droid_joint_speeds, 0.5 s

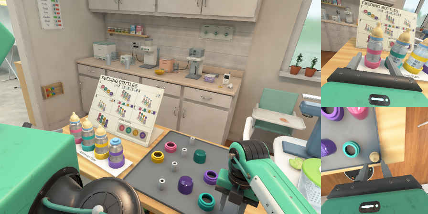R joints 115 111 -110 131 -94 99 -140, 310 -516 82, 1 0 -100, -32 -95 0, 38. L joints 38 63 -70 131 147 41 92, 556 187 72, 91 -40 -9, -41 -91 -1, 76. Torso joints 618. Base. Camera -109 -344 585, 90 13 -42, 17 -98 6

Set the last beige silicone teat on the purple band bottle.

[-0.03, 0.00, -0.03, 0.00, -0.03, -0.05, -0.02, 0.65, 0.00, 0.00, 0.00, 0.00, 0.00, 0.00, 0.00, 0.31, 0.000, 0.000, 0.000, 0.000]
